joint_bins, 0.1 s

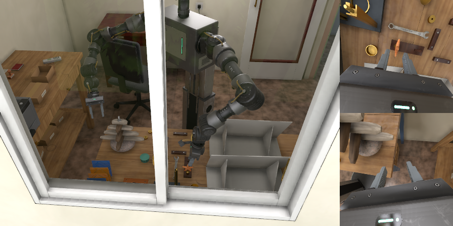R joints 64 44 -98 86 -32 -1 -118, 563 -231 120, 25 49 -84, 88 -47 0, 55. L joints 78 67 -122 107 -36 -13 -106, 402 427 119, 15 -17 -97, -74 -67 0, 36. Torso joints 915. Base. Camera 1187 1139 1323, -52 -57 -64, -74 68 -1

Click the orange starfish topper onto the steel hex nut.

128 128 128 128 128 128 128 126 128 128 128 128 129 128 128 83 128 128 128 128
